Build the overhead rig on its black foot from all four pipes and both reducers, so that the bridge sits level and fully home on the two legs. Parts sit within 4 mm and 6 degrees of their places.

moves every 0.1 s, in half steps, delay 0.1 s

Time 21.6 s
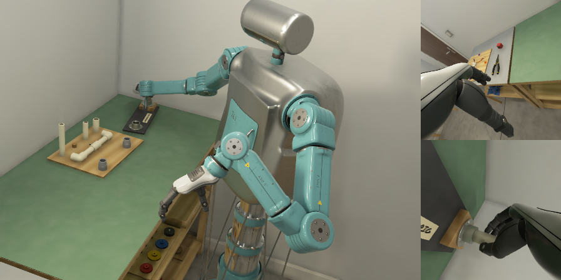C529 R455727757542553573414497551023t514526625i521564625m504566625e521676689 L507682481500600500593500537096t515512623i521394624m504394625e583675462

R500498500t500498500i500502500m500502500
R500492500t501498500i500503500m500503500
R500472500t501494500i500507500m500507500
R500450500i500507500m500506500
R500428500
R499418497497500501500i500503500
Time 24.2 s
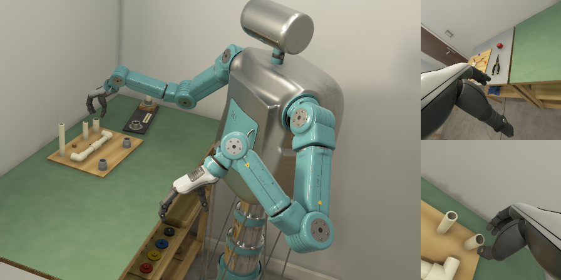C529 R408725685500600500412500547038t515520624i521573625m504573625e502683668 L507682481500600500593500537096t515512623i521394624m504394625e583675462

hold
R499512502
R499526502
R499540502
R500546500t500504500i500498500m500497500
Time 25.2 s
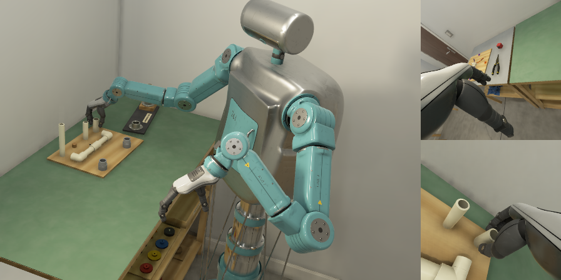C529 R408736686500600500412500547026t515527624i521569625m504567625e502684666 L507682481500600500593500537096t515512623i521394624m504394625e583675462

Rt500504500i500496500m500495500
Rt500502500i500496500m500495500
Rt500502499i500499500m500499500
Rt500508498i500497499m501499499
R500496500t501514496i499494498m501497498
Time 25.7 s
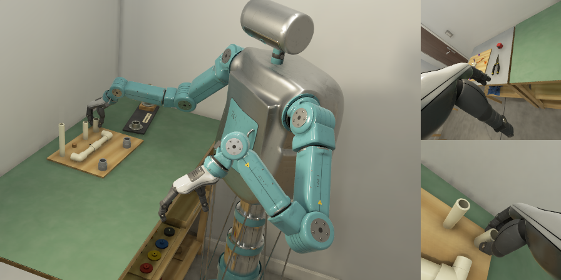C529 R408736686500600500412500547021t515528625i521565625m504563626e502684666 L507682481500600500593500537096t515512623i521394624m504394625e583675462

R500478500t501515496i499492498
R505456504t501514496m500494498
R534446516501500503500i500491498
R565450530
R588466539
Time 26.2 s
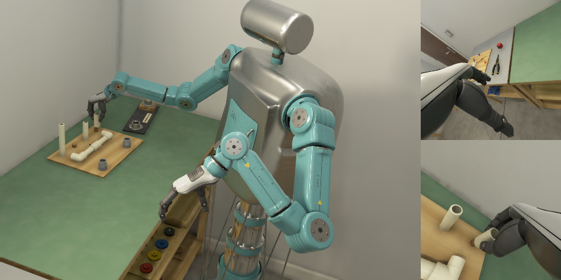C529 R415726689499600501412499547018t515530624i522565625m504563625e509686672 L507682481500600500593500537096t515512623i521394624m504394625e583675462

R595480542
R599490544
R599496544
R595504542500500500500
R586512538
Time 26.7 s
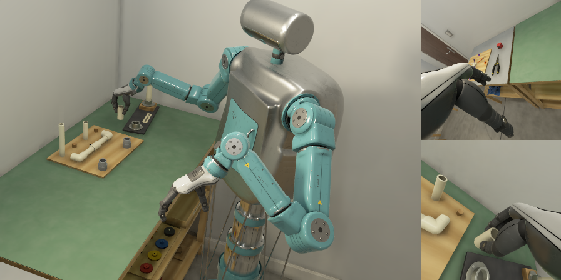C529 R437723699499600501412498547018t515530624i522565625m504563625e533688680 L507682481500600501593500537096t515512623i521394624m504394625e583675462

R561520526
R534522516
R514516507
hold
R500502500
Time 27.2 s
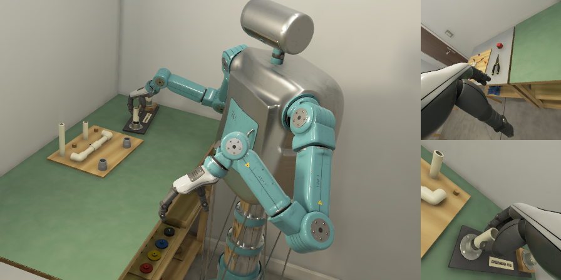C529 R449727704498600501412498547018t515530624i522565625m504563625e542689680 L507682481500600500593500537096t515512623i521394624m504394625e583675462

hold
hold
R500502500
R500506500
R499510497
R499512497
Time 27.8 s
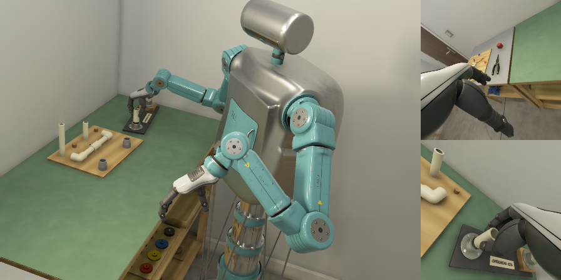C529 R449728704499600501412499547018t515530624i522565625m504563625e542689679 L507682481500600500593500537096t515512623i521394624m504394625e583675462

R500512500
R500512500
R500512500
R500512500
R500512500
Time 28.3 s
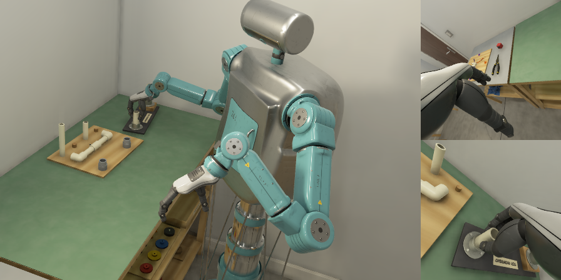C529 R449732704499600501412499547018t515530624i522565625m504563625e542690678 L507682481500600500593500537096t515512623i521394624m504394625e583675462

R500512500
R500510500
R500510500
R500512500
hold
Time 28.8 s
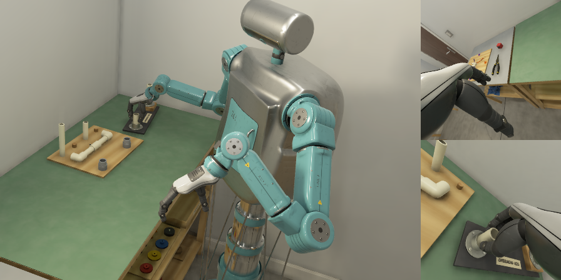C529 R449734704499600501412498547018t515530624i522564625m504563625e542691678 L507682481500600500593500537096t515512623i521394624m504394625e583675462

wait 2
Rt501510497i499494498m500496498
R500502500t500504499i500498499m500499499
R500500500t500499500i500501500m500501500
Rt500499500i500502500m500502500
R500498500t500498500i500502500m500502500
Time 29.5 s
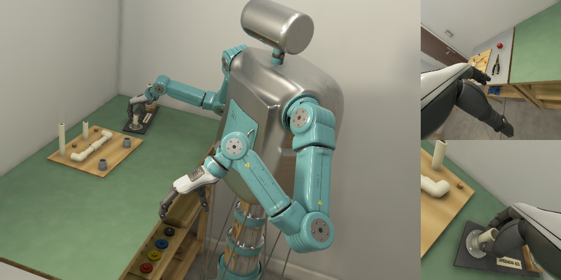C529 R449734704499600501412498547021t515528624i522566625m504564625e542691678 L507682481500600500593500537096t515512623i521394624m504394625e583675462

R500494500t500498500i500502500m500503500
R500474500t500495500i500505500m500507500
R500454496t500497500i500502500m500504500
R496444470t500493500i500507500m500507500e498492510
R494446438t500492500i500507500m500507500
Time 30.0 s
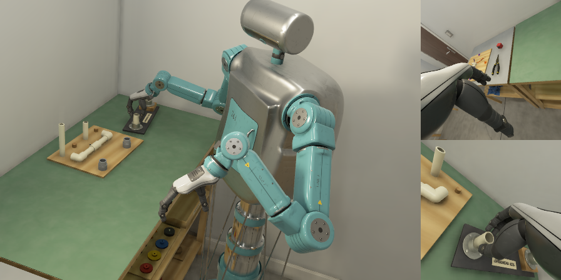C529 R448726702498600501412498547031t515524624i522570625m504570625e542689679 L507682481500600500593500537096t515512623i521394624m504394625e583675462

R491466410t500493500
R490486394499500497500
R490500389
R490508389
R490520394498500499500
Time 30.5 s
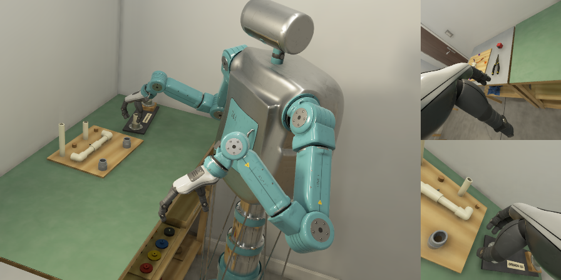C529 R446722675500600501412499547044t515517624i522577625m504577625e538695671 L507682481500600500593500537096t515512623i521394624m504394625e583675462

R490530407
R494536438
R499536469
R501522489
hold
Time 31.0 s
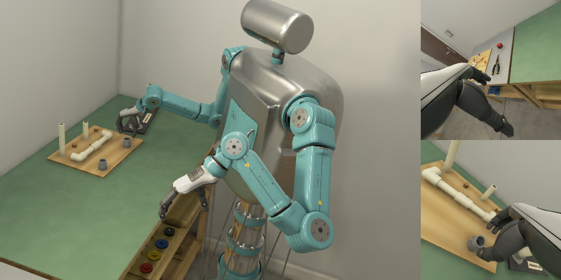C529 R445730661500600500412500548044t515517624i522577625m504577625e537699663 L507682481500600500593500537096t515512623i521394624m504394625e583675462

R500502500
hold
hold
R499512502
R499526502
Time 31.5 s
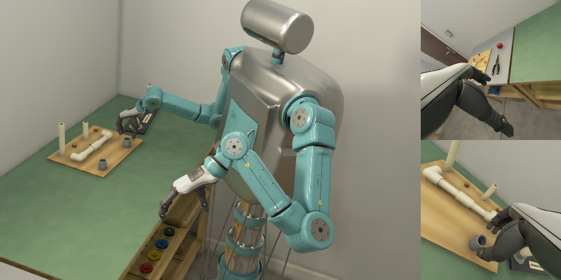C529 R445731661500600500412500547044t515517624i522577625m504577625e537699663 L507682481500600500593500537096t515512623i521394624m504394625e584675462

R500540500
R501544498t500504500i499497500m501497500
R503538499t500506500i499495500m501495500e504500500
R502526501
R499514502500500500500t500505500i500495500m500495500
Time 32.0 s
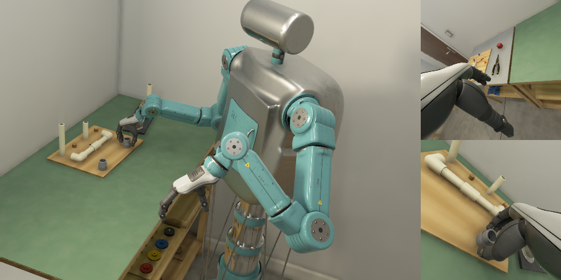C529 R445741661500600500412500547036t515522624i521572625m504572625e539699662 L507682481500600500593500537096t515512623i521394624m504394625e583675462

Rt500504500i500496500m500495500
Rt500504500i500496500m500495500
Rt500499500i501500500m500495500
Ri500501500m500495500
Rt500503500i500498500m499500500
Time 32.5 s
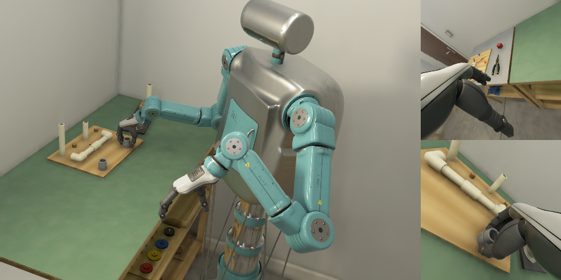C529 R445741661500600500412500548030t515523625i521570625m504566626e539699662 L507682481500600500593500537096t515512623i521394624m504394625e583675462

Rt501510498i500494499m500500499
R500496500t501512498i500494499
R501478503t500508498m500498499
R501456512500502500500t500508498m500497499
R504440539500506500500t501509498i499493498
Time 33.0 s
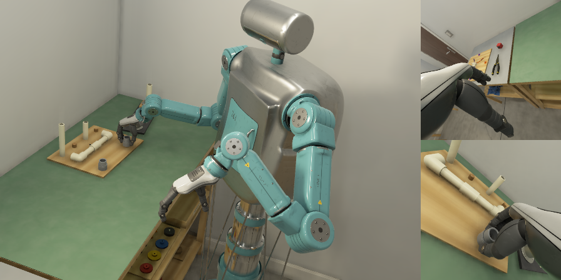C529 R445737662500600500412500548027t515525624i521569625m504567625e538699663 L507682481500600500593500537096t515512623i521394624m504394625e583675462

R509436566500508500500
R510444587500506500500t501510498m500496499
R511454595500506500500
R511462600500506500500
R513468601501506498500t501512497i500492498
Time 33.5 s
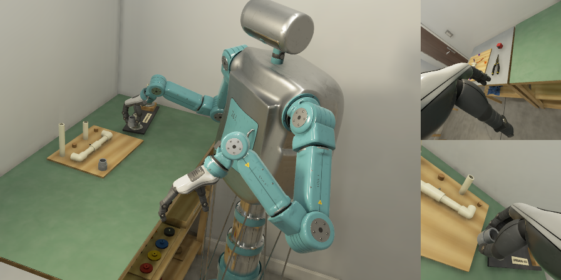C529 R448723683500600500415500553027t515525624i521569625m504567625e539693673 L507682481500600500593500537096t515512623i521394624m504394625e584675462

R514470603503506499500t501514497i500491498m501496499
R512470603502506501500i500490498
R512472603502506501500
R514472603502506501500
R514472603502506501500
